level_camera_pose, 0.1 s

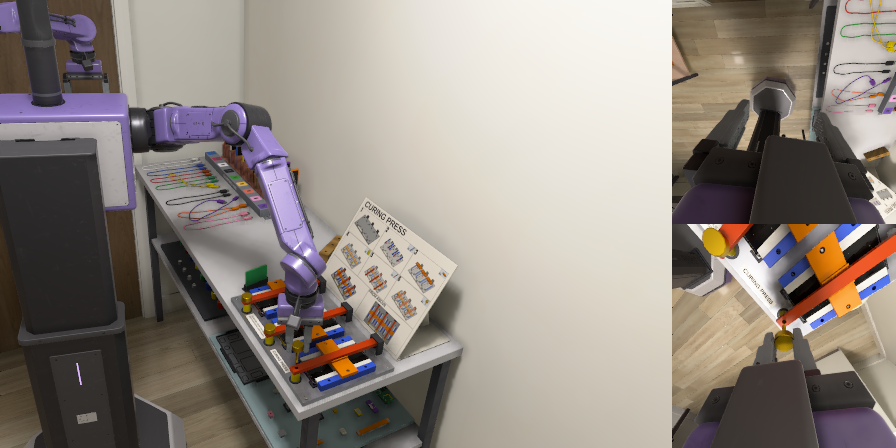R -12 818 934, 0 100 0, 100 0 8, 26. L -719 549 1672, 0 100 0, 95 0 32, 94. Base. Camera 923, 4 48 88, 100 -9 0
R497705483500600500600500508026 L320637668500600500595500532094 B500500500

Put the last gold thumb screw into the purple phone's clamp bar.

R497706483500600499599500510000
